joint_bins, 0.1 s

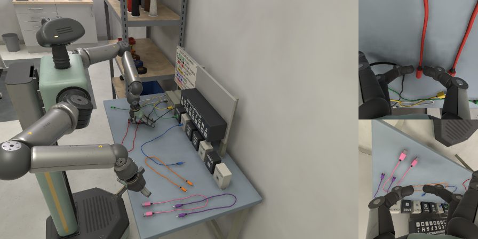R joints 67 127 -82 138 -53 12 -16, 266 -446 157, 28 26 -93, -52 85 8, 16, tips 0 -18 129, 23 102 129, 0 16 130, -23 103 129. L joints 94 28 -125 119 -69 -23 150, 432 189 9, 18 17 -97, -87 49 -7, 16, tips 0 18 129, 23 -103 129, 0 -16 130, -23 -101 130. Torso joints 741. Base. Camera 99 -1102 1020, 36 73 -59, 92 -39 8

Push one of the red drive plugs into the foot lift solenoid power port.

128 128 128 128 128 128 128 32 128 128 128 128 128 128 128 128 128 128 128 128 127 128 128 126 129 127 127 31 128 128 128 128 128 128 128 128 128 128 128 128 128 128 128 128
